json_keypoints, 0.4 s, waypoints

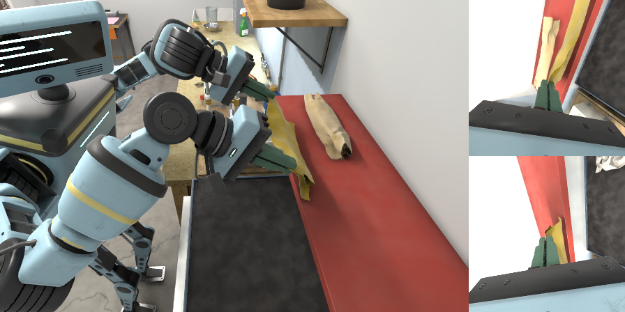R 650 -265 433, 86 13 -49, -49 -8 -87, 2. L 618 -48 440, 86 13 -50, -49 -7 -87, 2. Base. Camera 590 -599 746, -6 74 -67, 100 9 0
{"right": {"points": [546.6, -280.8, 491.9, 655.1, -263.8, 442.4, 644.2, -265.6, 422.9]}, "left": {"points": [515.1, -63.6, 499.7, 612.5, -48.5, 430.4, 623.3, -47.0, 449.3]}, "base": [0.0, 0.0, 0.000]}

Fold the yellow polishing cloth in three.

{"right": {"points": [545.0, -281.9, 500.0, 652.1, -265.0, 447.5, 641.9, -266.5, 430.2]}, "left": {"points": [508.2, -64.1, 503.1, 606.0, -48.9, 434.4, 615.9, -47.5, 451.8]}}
